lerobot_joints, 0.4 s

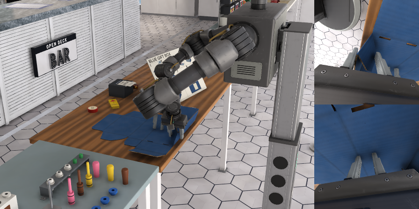R joints 65 12 -104 74 -47 -8 57, 499 -19 17, 0 34 -94, -100 0 0, 29. L joints 52 28 -90 110 -61 -33 66, 363 84 47, 2 -33 -94, 100 1 2, 46. Torso joints 847. Base. Camera -248 1702 924, 37 -85 -39, -92 -40 -1
{"right_j1.pos": 65.1, "right_j2.pos": 11.6, "right_j3.pos": -104.3, "right_j4.pos": 73.9, "right_j5.pos": -46.7, "right_j6.pos": -7.8, "right_j7.pos": 57.0, "right_grip.pos": 27, "left_j1.pos": 52.4, "left_j2.pos": 28.5, "left_j3.pos": -90.2, "left_j4.pos": 109.9, "left_j5.pos": -60.6, "left_j6.pos": -32.6, "left_j7.pos": 66.3, "left_grip.pos": 42, "t1.pos": 847.3, "forward.pos": 0.0, "left.pos": 0.0, "turn_left.pos": 0.0}

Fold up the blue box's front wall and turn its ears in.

{"right_j1.pos": 64.6, "right_j2.pos": 11.3, "right_j3.pos": -104.6, "right_j4.pos": 73.1, "right_j5.pos": -46.4, "right_j6.pos": -7.6, "right_j7.pos": 56.5, "right_grip.pos": 27, "left_j1.pos": 51.9, "left_j2.pos": 27.4, "left_j3.pos": -90.4, "left_j4.pos": 110.1, "left_j5.pos": -59.9, "left_j6.pos": -35.1, "left_j7.pos": 66.3, "left_grip.pos": 8, "t1.pos": 846.8, "forward.pos": 0.0, "left.pos": 0.0, "turn_left.pos": 0.0}
